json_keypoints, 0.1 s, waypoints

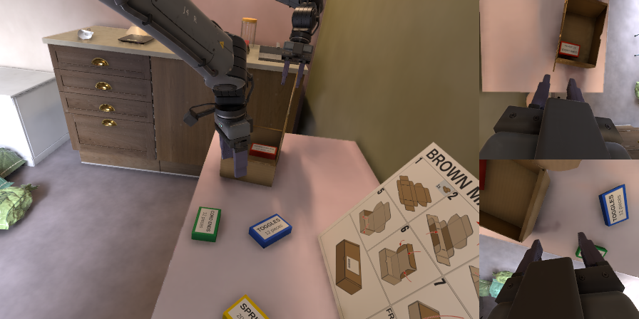R 200 -194 105, 12 8 -99, 56 -83 0, 73. L 309 184 213, -4 -47 -88, -100 4 3, 36. Base. Camera 281 -773 474, -10 85 -52, 98 17 10
{"right": {"points": [186.1, -203.5, 224.3, 174.2, -155.3, 105.5, 226.2, -232.4, 105.4]}, "left": {"points": [313.8, 239.6, 319.3, 281.2, 184.6, 214.0, 336.9, 182.5, 212.6]}, "base": [0.0, 0.0, 0.000]}

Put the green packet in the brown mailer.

{"right": {"points": [184.2, -218.1, 223.2, 165.9, -173.7, 104.2, 226.8, -240.7, 104.3]}, "left": {"points": [314.0, 239.1, 319.8, 281.4, 184.2, 214.5, 337.0, 182.1, 213.0]}, "base": [0.1, -0.1, 0.000]}
